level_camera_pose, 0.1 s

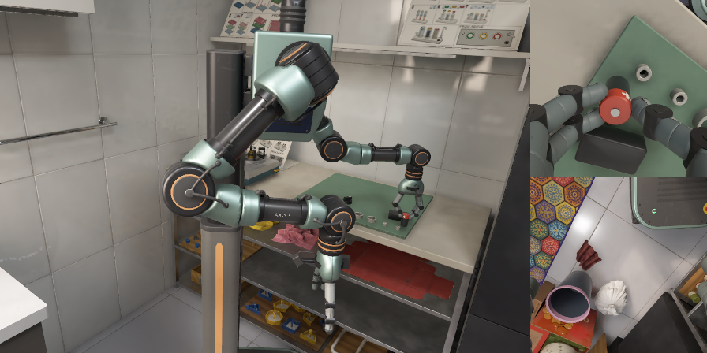R 167 578 724, 0 100 0, 0 0 100, 126, tips 0 -75 146, 12 74 147, -12 74 147. L 563 595 1279, 0 100 1, -100 0 5, 17, tips 0 17 145, 12 -17 146, -12 -18 146. Base. Camera 1446, 2 34 94, 100 -5 0
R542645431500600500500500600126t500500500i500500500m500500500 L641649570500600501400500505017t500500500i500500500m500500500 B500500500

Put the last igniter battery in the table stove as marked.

L639641571500600501400500502002t500490496i500507498m500509497
